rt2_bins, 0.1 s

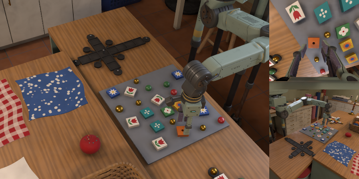R 722 242 55, 0 0 -100, -66 -75 0, 48. Camera 1446 625 1054, -52 -45 -73, -70 72 5

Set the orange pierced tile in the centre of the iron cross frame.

0 128 128 123 128 128 128 154
